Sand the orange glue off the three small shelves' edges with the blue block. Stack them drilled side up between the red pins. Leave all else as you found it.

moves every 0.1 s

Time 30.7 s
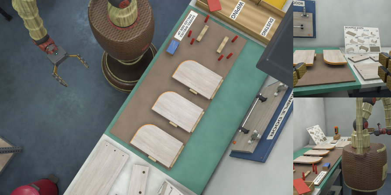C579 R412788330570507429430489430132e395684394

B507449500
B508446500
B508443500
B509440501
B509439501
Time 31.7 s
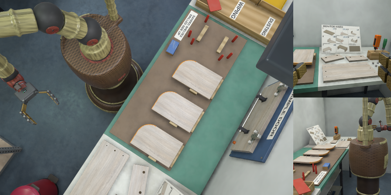C579 R377788282570507429430489430132e360684346

B508445501
B507449500
B507453500
B506457500
B506462500
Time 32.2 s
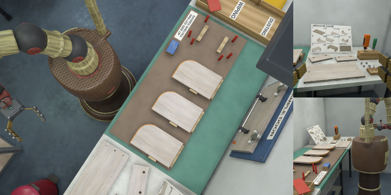C579 R362788262570507429430489430132e345683326

B505467500
B504473501
B503480501
B502486500
hold
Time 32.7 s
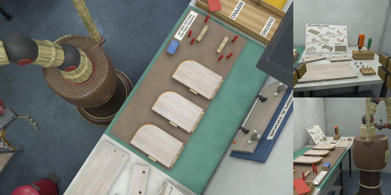C579 R355788253570507429430489429132e337683315

hold
hold
hold
hold
R503499498500499500488
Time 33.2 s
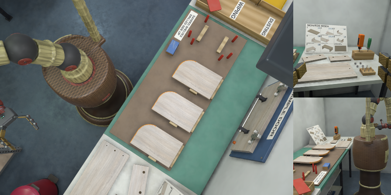C579 R355788253570507429430489429132e337684315

R518499496501495501500
R536500494502491502500
R554501491503486503500
R564502490503483503500
R568504492503481503500
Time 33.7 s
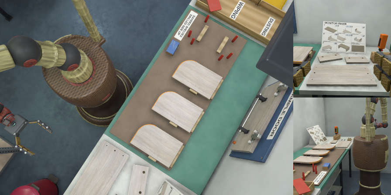C579 R378789249583512446447490416120e345681305

R569505495503480504500
R568505500503480504500
R567505503503480505500
R567506507502480505500
R567507510502480506500
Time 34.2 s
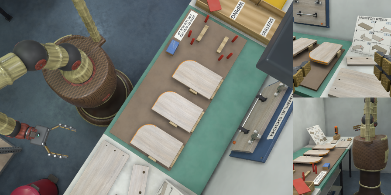C579 R412793249595521479480492402120e363678289

R567508514501480507500
R567507518500479507500
R567507523500479507500
R565508526499479507500
R562508529498480507500
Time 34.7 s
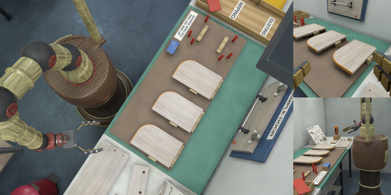C579 R446797259593534514518492402120e388674280

R560507532498480507500
R558506537497479507500
R557506541496479506500
R554506545495479506500
R550505548495478505500
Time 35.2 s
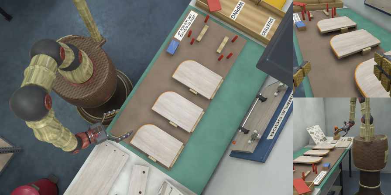C579 R475802279577546544554491416120e415671280

R545504551494478504500
R541503553494479504500
R537502555493479503500
R534502559493478503500
R530503562493477502500
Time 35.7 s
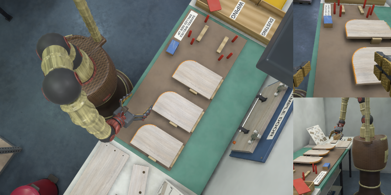C579 R494804306552556564582488445120e438667292

R527502563493476501500
R523502565492476500500
R520502566492476499500
R516502567492476499500
R514503567492476498500
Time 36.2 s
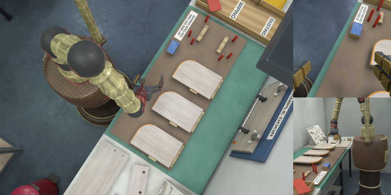C579 R505807339521567571598484486120e455664311

R512504567491477496500e525497542
R511504567491477495500e522498543
R511505567491478494500e519499545
R511506567491479494500e515502546
R510506567492481493500e512503545
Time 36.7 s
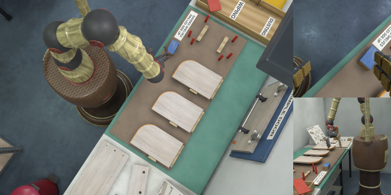C579 R512810373499578563593478528120e465663335

R510506565493483491500e510504544
R510506565493485490500e508504543
R510505567493486490500e506505544
R509505569494487490500e505506544
R506505568495488490500
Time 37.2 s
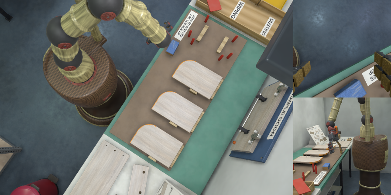C579 R517815407497586551578470555120e468664357

R504503562496490490500
R502501553498492491500
R500499533499495494500
hold
hold
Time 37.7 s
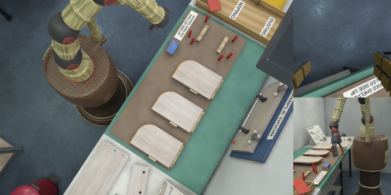C579 R518816425500588547569466564120e467666370

hold
hold
hold
R498498501
hold
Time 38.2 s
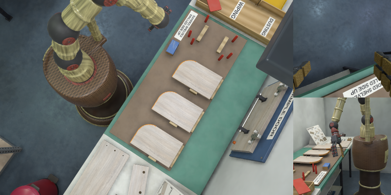C579 R518816425500588548569465564120e467666370

hold
R498498500
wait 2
R499498499
R500498498 B500500503
R502499495500501500500 B500500506
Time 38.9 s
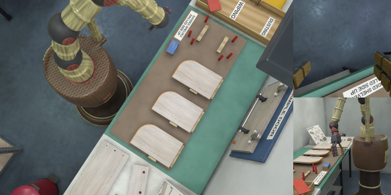C579 R518815425500588548569465564120e466665370

R504499493500502500500 B500500509
R505499491500503500500 B500500512
R506498488500503500500 B500500515
R507498486500503500500 B500500517
R508498485500504499500 B500500519
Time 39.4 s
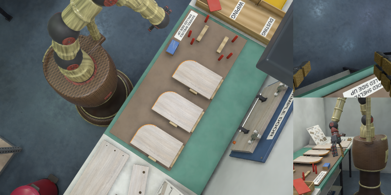C579 R518815425500588548569465564120e467666370

R509499484500504499500 B500500521
R509499483500505500500 B500500523
R510499481500505500500 B500500524
R511498481500505500500 B500500524
R511498481500505500500 B500500524
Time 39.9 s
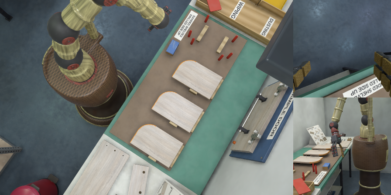C579 R518815425500587549569465563120e467666370

R511498481500505500500 B500500524
R510499481499504499500 B500500524
R509498482499504499500 B500500523
R509498484500504500500 B500500522
R508499485500504500500 B500500520
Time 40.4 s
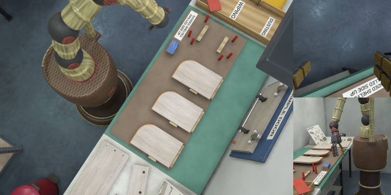C579 R518815426500587549569465563120e467665370

R507499486500503500500 B500500517
R506498488500503500500 B500500515
R505498490500503500500 B500500512
R503499493 B500500510
R501499496 B500500506
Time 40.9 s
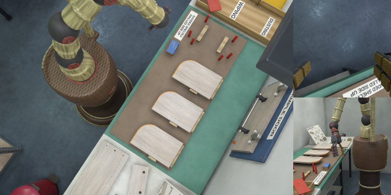C579 R517816426499587549569465564120e467665371

R500498498
hold
R499498499
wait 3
R499499500
R502501500499500498500
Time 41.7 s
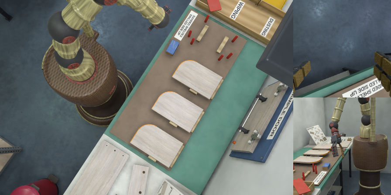C579 R518816426499587549568465564120e467666371

R506503500497500494500
R511506500494500491500
R514508499492500488500e502502512
R517510496490501486500
R518510493487501484500
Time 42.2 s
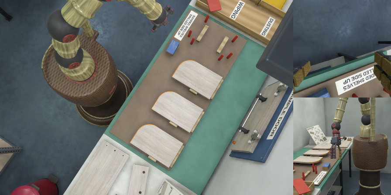C579 R525820425516592537562462568120e466666374

R518509489484500483500
R517506485481500482500
R514504480479500482500e500502524
R511500476477500484500e497503522
R504497472476500486500
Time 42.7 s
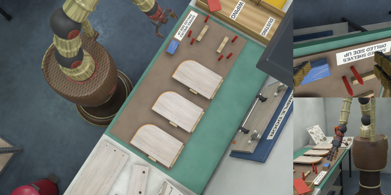C579 R533823416542591505552472581120e464667383

R501492471476500488500
R498490472477500490500
R496488475479500492500
R494488478481500493500
R493488482485501495500
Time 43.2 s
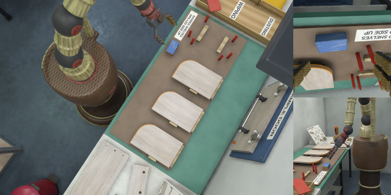C579 R532818404555580475548494587120e462667391

R494491487489501497500
R496494493
R498497497497500499500
hold
hold
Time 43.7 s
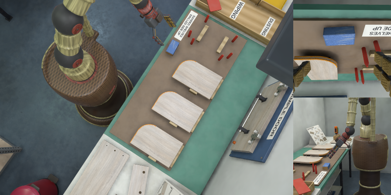C579 R531817401556577468549500587120e461668394

hold
R501511497500500500492
R504524494
R507537491
R509541490
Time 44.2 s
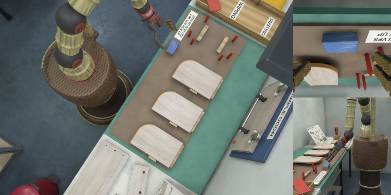C579 R534828399556577468549501587118e467674397

R509540489501500500500
R510534490501500499460
R510525492
R508519493
R505509496
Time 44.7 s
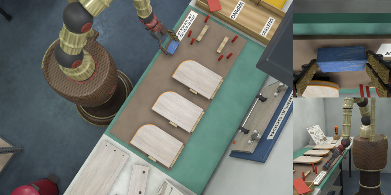C579 R539843395556576468549500587090e477688399

R501503498
hold
hold
R499490495
R498480489500501500500
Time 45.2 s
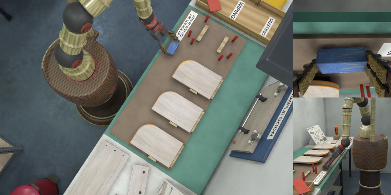C579 R539841394556576468549500587088e478688399

R495474476500503500500
R490476463500505500500
R485482449500507500500
R482486440500509500500
R481489436499510500500
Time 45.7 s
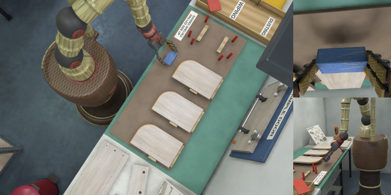C579 R533832371552577464558499581088e475678385

R481489436499510500500
R481490437499510500500
R480490437499510500500
R478492438499508499500
R474494439499507499500
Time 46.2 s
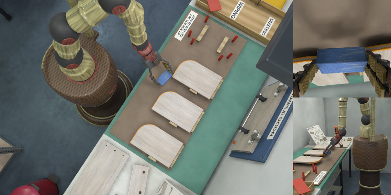C579 R523828340546577456570499572088e474672367

R469497442
R466499445499502500500
R462502446
R461503446499501500500
R460504447
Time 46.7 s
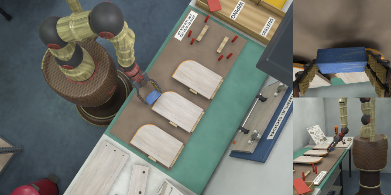C579 R506829312545577455571499570088e469672346

R459506449
R458509453
R458512458
R460513464
R465512470
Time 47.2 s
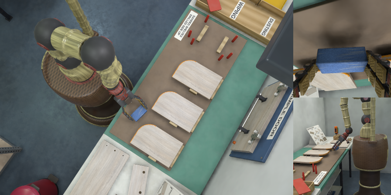C579 R486835291545577455571499570088e461677320

R478507482
R491502493
hold
hold
R500498500
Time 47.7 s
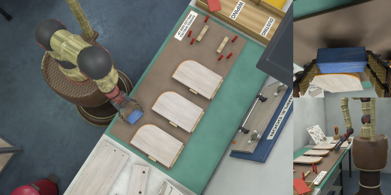C579 R482837288545577454572500570088e459680313

hold
R499498498
R500498498
hold
hold
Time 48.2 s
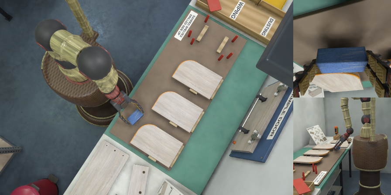C579 R482836287545577454572499570088e459680313

hold
R502498498
R507498495
R512499492
R515499490
R515498490
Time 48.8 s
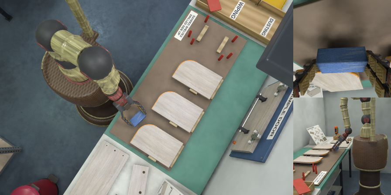C579 R487837284545577454572499570088e460679313

R512498490500499500500
R499498486500496500500
R487498478500492500500
R477498470500490499500
R474498463499489499500
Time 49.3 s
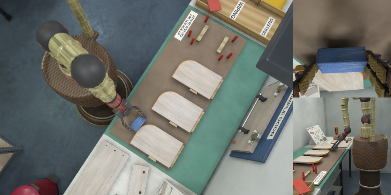C579 R485837276549577459565499576088e452679303

R473498457499490499500
R472498451499492500500
R472498449499494500500
R474499453
R481499469
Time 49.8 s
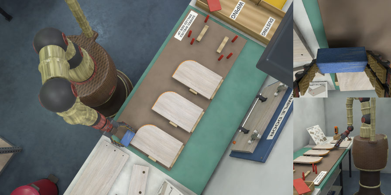C579 R471837255554577467553498585088e431679286

R492498492
R505497517499503500500
R518498539499505500500
R527497548499507499500e539500528
R529498547500508499500e545500532
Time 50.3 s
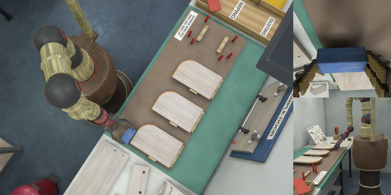C579 R475837263552577462559500581088e438679292

R527498539500508500500e542500532
R518498521e527500522
R508498502501500499500e508500505
R493498481501495499500e483501481
R481498466500490499500
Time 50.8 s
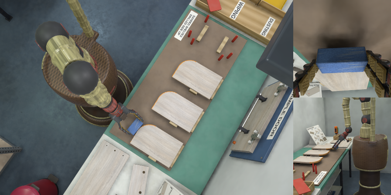C579 R482837272550577461562499578088e446679299

R474498455499490499500
R471500448499494499500
R473500455499500499500
R481499473498506499500
R490498496498511500500
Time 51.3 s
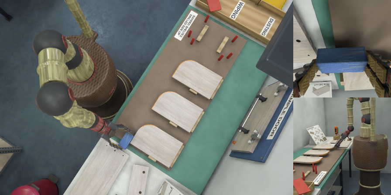C579 R469837253554577466555498583088e429680285

R496497517499517500500
R500497529500520501500
R505497535500521501500
R510497533500520500500
R515498529500519500500
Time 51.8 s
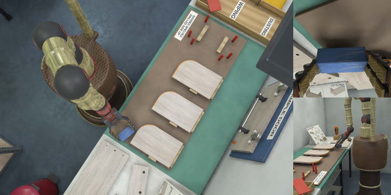C579 R471836265539577450579499561088e444679299

R519498526500517500500
R527498523500516500500
R533499520500516500500
R542500519500513500500
R552499518499507498500
